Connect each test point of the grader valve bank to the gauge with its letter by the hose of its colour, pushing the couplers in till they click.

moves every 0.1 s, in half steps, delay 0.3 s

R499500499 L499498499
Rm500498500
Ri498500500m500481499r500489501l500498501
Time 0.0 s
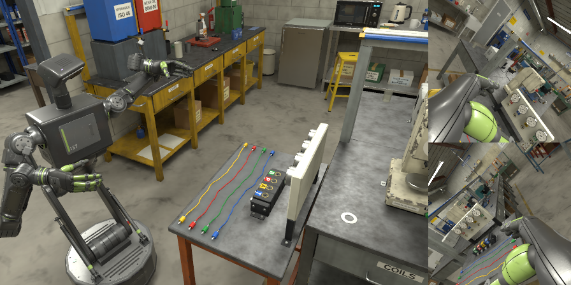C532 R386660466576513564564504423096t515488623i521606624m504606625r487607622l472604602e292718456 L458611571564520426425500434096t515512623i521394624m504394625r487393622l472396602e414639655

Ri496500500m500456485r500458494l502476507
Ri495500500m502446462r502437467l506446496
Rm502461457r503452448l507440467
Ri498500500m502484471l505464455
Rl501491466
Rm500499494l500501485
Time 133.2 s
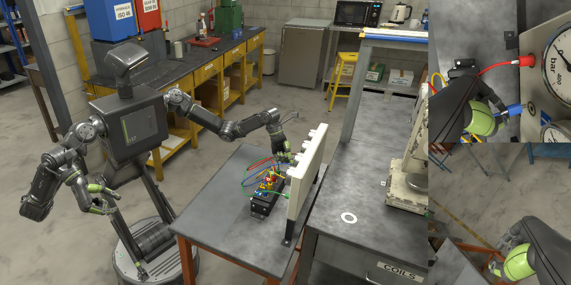C532 R417663426583551523497544410010t515529625i515565625m507543574r490540566l479539559e334689451 L577692511527544414480415451000t516464624i516445625m507456566r490459559l479459554e511692581

Lr500500501l500500501
hold
hold
L496496501
hold
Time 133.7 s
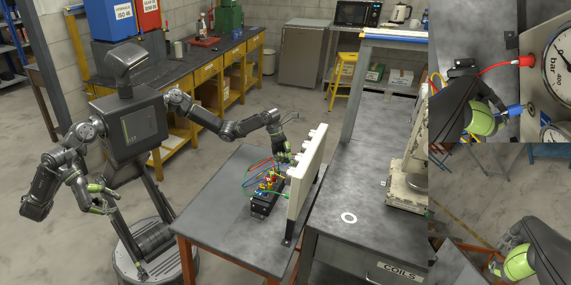C532 R417663426583551523497544410010t515529625i515565625m507543574r490540566l479539559e334689451 L577692511527544414480415451000t515465624i516445625m507456567r490458559l478459554e511692581

L499498501
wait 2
L503498500500508503500
L506498497501516504500
L507496496501518504500
L506496497501518504500
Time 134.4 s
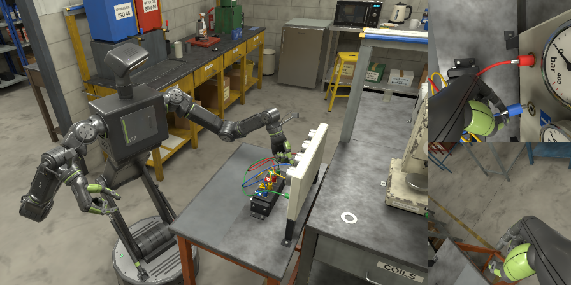C532 R417663426583551523497544410010t515529625i515565625m507543574r490540566l479539559e334689451 L577692511527544414480415451000t515465624i516445626m507456567r490458560l478459554e511692581

L507496498
L507496498501504501500
L506498497
L506498497
L504498499
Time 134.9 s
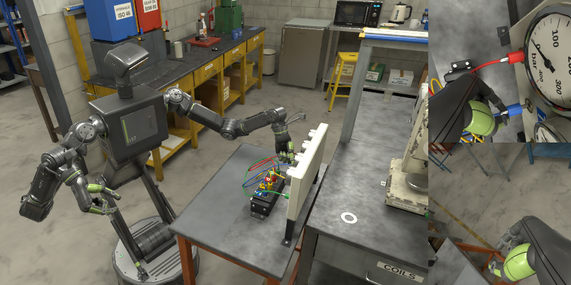C532 R417663426583551523497544410010t515529625i515565625m507543574r490540566l479539559e334689451 L578692509513546412477415452000t515465624i516445626m507456567r490458560l478459554e514688579

hold
hold
hold
L506498497t501494498i501507498
L511496491t501493498m500500499r499500499l501500499
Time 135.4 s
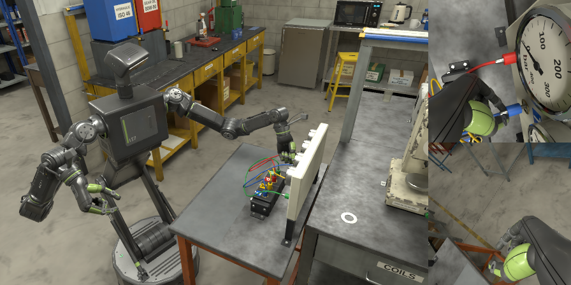C532 R417663426583551523497544410010t515529625i515565625m507543574r490540566l479539559e334689451 L579692509513546412477415452000t514465624i516445626m507456567r490458560l478459554e514687578

L515494490501500501500t502492498i502509497
L517492488t503491497i502511496m500499498r500499498l500499498
L517492486501496504500t502490497i502513496m500499498r500499498
L520490485501494504500t503489497i502514495m500499498r500499498
L519486483501494504500t504489497i503517494m500500498l500500499
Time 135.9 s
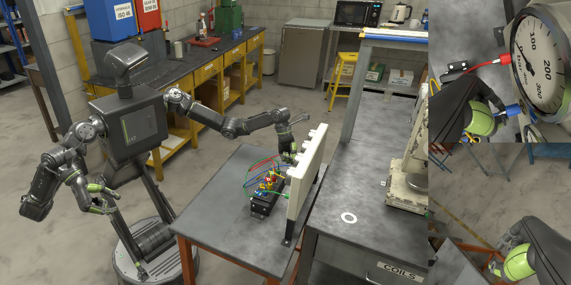C532 R417663426583551523497544410010t515529625i515565625m507543574r490540566l479539559e334689451 L581692508512547413477416451000t513463624i516444626m507456566r490458559l479459553e515685576

L518484481500494503500t505490496
L519486483r500500499
L518492484497498497500t504491497
Li504520493
L514494486
